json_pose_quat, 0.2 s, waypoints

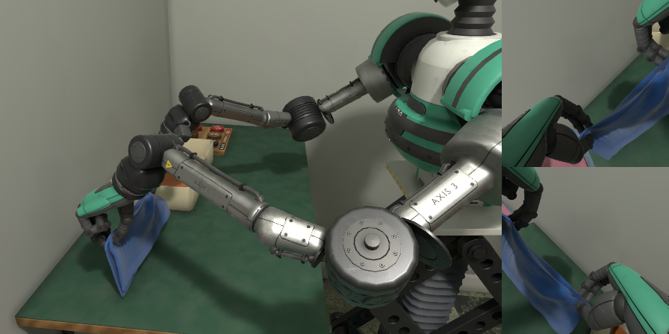R 619 -38 133, 1 -2 -100, 99 12 1, 5, tips 17 41 122, 23 62 124, 6 60 125, -10 43 56, -22 42 51. L 633 151 132, 1 1 -100, -98 22 -1, 4, tips 16 -42 122, 24 -60 125, 6 -60 124, -10 -43 56, -22 -42 51. Base. Camera 387 700 557, 1 -90 -44, -100 -3 4
{"right": {"position": [0.619, -0.038, 0.133], "rotation": [0.011, 0.663, 0.748, -0.006], "gripper": 0.005, "thumb": [0.017, 0.041, 0.122], "index": [0.023, 0.062, 0.124], "middle": [0.006, 0.060, 0.125], "ring": [-0.010, 0.043, 0.056], "little": [-0.022, 0.042, 0.051]}, "left": {"position": [0.633, 0.151, 0.132], "rotation": [0.006, -0.624, 0.781, 0.000], "gripper": 0.004, "thumb": [0.016, -0.042, 0.122], "index": [0.024, -0.060, 0.125], "middle": [0.006, -0.060, 0.124], "ring": [-0.010, -0.043, 0.056], "little": [-0.022, -0.042, 0.051]}, "base": [0.000, 0.000, 0.000]}

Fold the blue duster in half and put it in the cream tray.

{"right": {"position": [0.611, -0.045, 0.151], "rotation": [0.010, 0.663, 0.748, -0.006], "gripper": 0.000, "thumb": [0.017, 0.051, 0.119], "index": [0.022, 0.056, 0.123], "middle": [0.006, 0.053, 0.122], "little": [-0.021, 0.041, 0.051]}, "left": {"position": [0.625, 0.145, 0.151], "rotation": [0.005, -0.624, 0.781, 0.001], "gripper": 0.000, "thumb": [0.016, -0.050, 0.118], "index": [0.022, -0.053, 0.123], "middle": [0.006, -0.054, 0.122], "ring": [-0.011, -0.044, 0.055], "little": [-0.021, -0.041, 0.052]}}
